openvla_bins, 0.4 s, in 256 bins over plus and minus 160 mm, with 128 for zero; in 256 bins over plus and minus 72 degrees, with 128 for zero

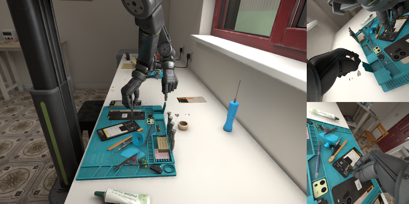R -90 18 730, 3 90 44, -77 30 -56, 3, tips 12 31 104, 20 47 106, 5 48 105, -8 34 52, -18 34 47. L 58 -36 815, -8 89 45, -19 -46 87, 0, tips 28 -65 79, 24 -89 104, 5 -33 54, -8 -32 49, -18 -31 46. Base. Camera 1180, 2 -89 -45

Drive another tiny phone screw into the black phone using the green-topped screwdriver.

128 130 130 128 128 128 0 128 128 128 128 128 128 128 128 128 128 128 128 128 128 128 128 128 128 128 128 128 0 128 128 128 128 128 128 128 128 128 128 128 128 128 128 128 128 128 128
